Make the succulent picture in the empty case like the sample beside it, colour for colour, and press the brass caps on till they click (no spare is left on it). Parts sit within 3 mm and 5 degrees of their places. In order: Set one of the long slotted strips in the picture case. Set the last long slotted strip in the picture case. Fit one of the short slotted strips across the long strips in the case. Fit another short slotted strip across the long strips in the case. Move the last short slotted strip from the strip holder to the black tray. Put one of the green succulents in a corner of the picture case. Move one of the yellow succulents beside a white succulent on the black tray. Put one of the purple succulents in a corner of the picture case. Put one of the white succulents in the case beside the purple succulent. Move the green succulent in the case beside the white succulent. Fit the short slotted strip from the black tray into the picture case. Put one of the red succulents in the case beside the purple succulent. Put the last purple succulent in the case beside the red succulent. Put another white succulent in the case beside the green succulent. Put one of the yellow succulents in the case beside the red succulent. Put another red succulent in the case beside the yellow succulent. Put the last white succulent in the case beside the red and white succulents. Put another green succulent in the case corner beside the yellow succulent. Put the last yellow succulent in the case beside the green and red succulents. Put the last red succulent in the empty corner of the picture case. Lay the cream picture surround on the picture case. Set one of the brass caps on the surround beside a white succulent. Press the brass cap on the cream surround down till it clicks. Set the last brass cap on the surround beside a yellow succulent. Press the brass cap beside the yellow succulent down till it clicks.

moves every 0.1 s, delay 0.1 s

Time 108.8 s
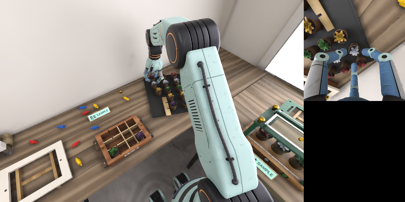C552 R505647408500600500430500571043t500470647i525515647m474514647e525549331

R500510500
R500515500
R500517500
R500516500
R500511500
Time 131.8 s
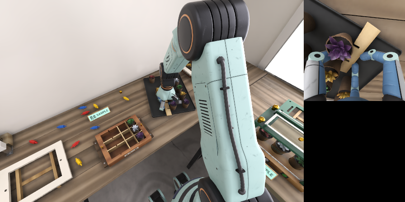C552 R520667375500600501401500485029t500472633i518512631m486511632e529536320

hold
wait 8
R499498500
R498494499
R497491499
R496491500
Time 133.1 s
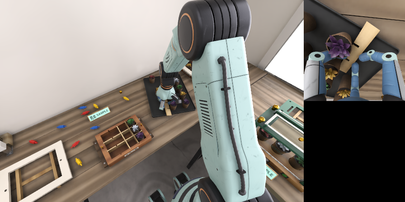C552 R520665375500600500401500485026t500473633i517511631m487510631e529535320

R495491500t500506497i498498499m503496498
R495491499
R496491499
R497491500
R498494500
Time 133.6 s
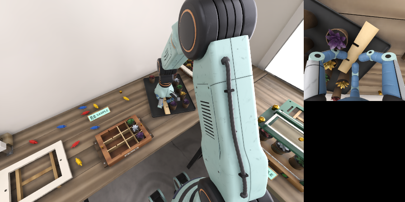C552 R517660374500600501401500485025t500473633i516510631m488510631e529532317

hold
hold
hold
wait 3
R500495500
R500488500
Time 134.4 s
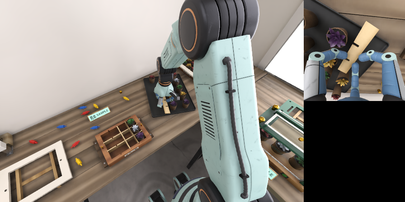C552 R517659374500600500401500485025t500473633i516510631m488510631e529532316

R500480500
R498475498
R491476489499497499500
R482482478499495499500
R476490471500494500500
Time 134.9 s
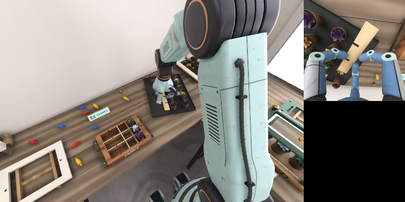C552 R514648371500600500402500482025t500473633i516510631m488510631e530527309

R473497467500493500500
R473500466499492500500
R473500466499493500500
R473500466499493501500
R473500466500493501500
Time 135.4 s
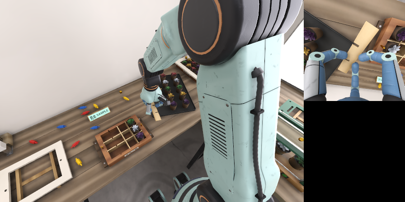C552 R500646354501600500405501470025t500473633i516510631m488510631e526521299

R473500466500493500500
R473500467499493500500
R473500468499493500500
R472500466499492500500
R473500466499493501500
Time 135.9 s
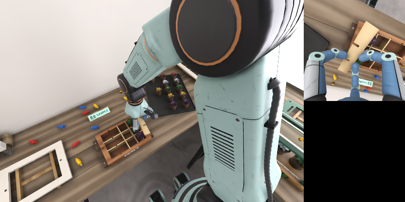C552 R485646335501600500410501457025t500473633i516510631m488510631e523519291

R473500467499493501500
R474501468499492500500
R476504470500492500500
R483512479
R491519489
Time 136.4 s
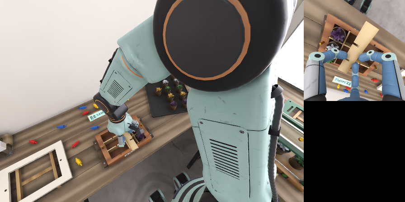C552 R471648318501600500416501445025t500473633i516510631m488510631e518518287

R496519495
R499514499
R500507500
hold
hold
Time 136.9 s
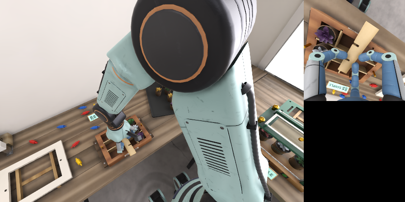C552 R469655316500600500416500445025t500473633i516510631m488510631e513521289

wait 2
R500504500
R500507500
R500508500
R500507500
R500505500
